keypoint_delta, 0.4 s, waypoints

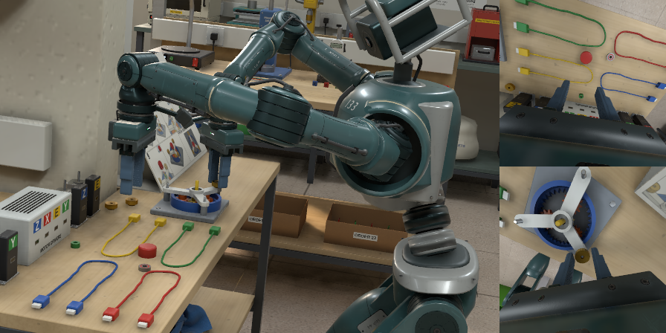R -23 515 1781, 0 100 0, -54 0 84, 33. L -174 442 1453, -1 100 -1, -18 -1 -98, 49. Base. Camera 574, 2 26 97, 100 -9 0

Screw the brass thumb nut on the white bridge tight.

R499500500525499538477499463 L500500500 B500500500
